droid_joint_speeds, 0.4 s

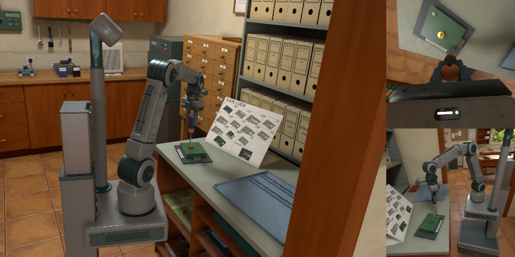R joints -44 17 9 92 -3 71 17, 368 386 212, 0 1 -100, 60 -80 -1, 32. Torso joints 391. Base. Camera -33 -1118 750, 25 91 -35, 97 -24 7

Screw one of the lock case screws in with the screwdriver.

[0.28, 0.03, 0.36, -0.01, -0.14, 0.02, -2.12, 0.80, 0.000, 0.000, 0.000, 0.000]
